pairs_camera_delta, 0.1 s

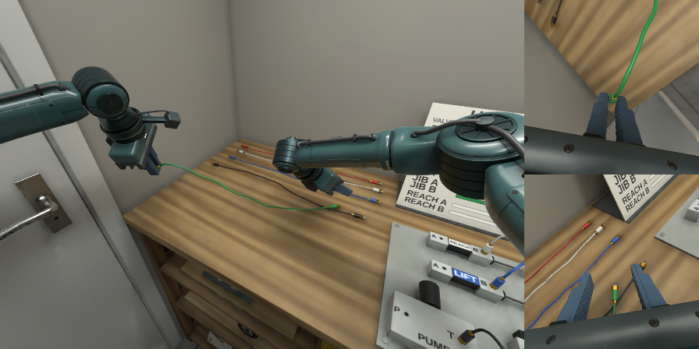R 210 28 611, 74 33 59, 37 54 -76, 50. L -253 -18 531, -1 53 85, 1 85 -53, 11. Base. Head 0 34. Camera 1345, 0 -83 -56

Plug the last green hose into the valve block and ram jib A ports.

R: position x=+1 y=+22 z=+22 rotation rx=-0.3 ry=+0.5 rz=-2.0 | L: position x=+0 y=+0 z=+0 grip=-11 | base forward=+0 left=+0 turn_left=+0.0
